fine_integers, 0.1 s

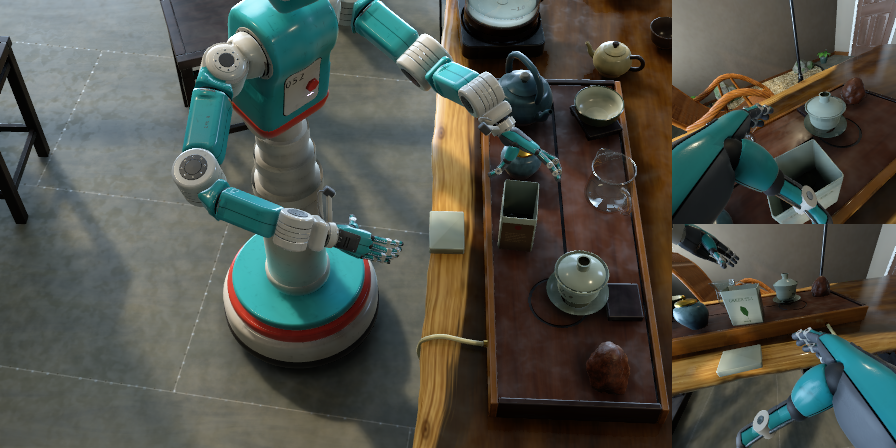R 451 -131 96, -15 83 -54, 98 17 0, 63, tips 10 -21 73, 14 83 73, 3 84 74, -8 83 72, -20 80 58. L 591 78 181, 46 -47 -75, -77 -63 -7, 63, tips 10 24 71, 14 -87 71, 3 -87 72, -8 -85 70, -21 -82 56. Camera 1286 -874 1507, -49 39 -78, 66 75 -4
45057,-13101,9638,-14486,-17295,-7923,6340,1032,-2108,7326,1417,8320,7350,304,8367,7433,-831,8340,7166,-1953,8042,5764,59080,7788,18062,24552,-12122,9663,6340,992,2400,7087,1380,-8675,7119,278,-8700,7157,-841,-8545,7017,-2070,-8176,5601

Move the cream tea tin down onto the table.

45061,-13100,9632,-14486,-17294,-7922,6340,1045,-2108,7325,1417,8318,7352,309,8366,7437,-821,8295,7234,-1951,7982,5835,58991,7813,16716,24507,-12130,9814,6340,949,1995,7441,1380,-7975,7619,277,-8232,7517,-863,-8039,7412,-1870,-7776,6001
